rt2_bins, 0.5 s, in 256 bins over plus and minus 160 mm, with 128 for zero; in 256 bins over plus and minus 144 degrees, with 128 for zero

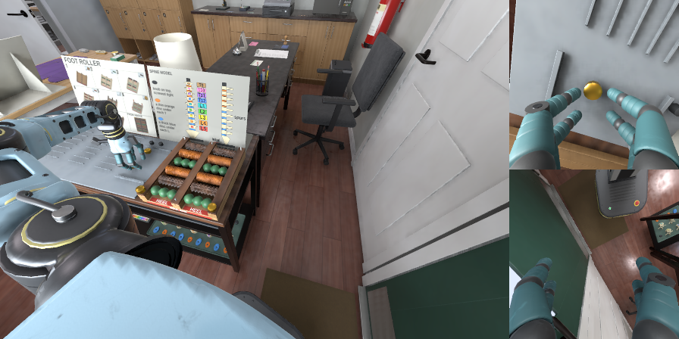R 316 -300 264, 0 0 -100, 16 99 0, 112, tips 19 -66 131, 19 66 131, -19 66 131, -19 -66 131. L 272 703 34, 0 0 -100, 77 64 0, 35, tips 19 26 131, 19 -26 131, -19 -26 131, -19 26 131. Base. Head 33 49. Camera 117 44 549, 55 36 -75, 55 -84 0

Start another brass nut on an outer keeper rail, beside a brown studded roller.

0 128 128 128 128 128 128 0 128 128 128 128 128 128 128 128 128 128 128 128 128 128 125 128 128 128 180 128 126 128 128 130 128 128 131 128 128 127 128 128 128 128 128 128
